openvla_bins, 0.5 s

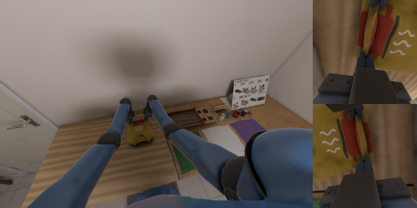R -94 134 919, -29 75 60, -25 -66 71, 4. L -218 156 897, 2 73 68, 24 66 -71, 6. Base. Camera 819, 0 -69 -72

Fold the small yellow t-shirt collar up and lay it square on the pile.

126 124 134 132 127 129 87 126 125 133 131 127 129 86 128 128 128
